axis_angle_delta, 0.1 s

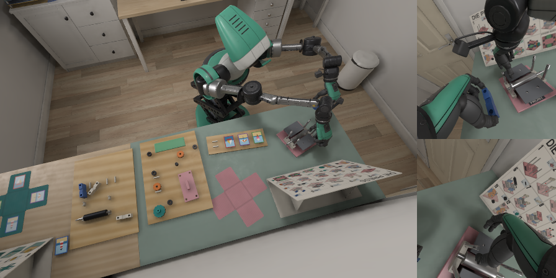R 715 30 84, -21 0 -98, 97 -12 -21, 61, tips 15 9 124, 24 85 125, 6 85 125, -10 41 66, -21 39 59. L 621 142 141, -4 -24 -97, -99 10 1, 44, tips 15 -6 125, 15 -85 125, 6 -45 62, -10 -43 56, -22 -42 51. Base. Camera 757 -658 1021, -36 24 -90, 61 79 -4

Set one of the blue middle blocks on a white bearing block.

right position: -0.1 -0.2 0.5; index: 0.0 0.0 0.0; middle: 0.0 0.0 0.0; ring: 0.0 0.0 0.0; little: 0.0 0.0 0.0
left position: 0.3 -0.5 0.5; gripper: 2.9; thumb: 0.2 -3.1 -0.4; index: 0.2 3.0 -0.5; middle: 0.0 0.1 0.1; ring: 0.0 0.0 0.0; little: 0.0 0.0 0.0
base: 0.0 0.0 0.0
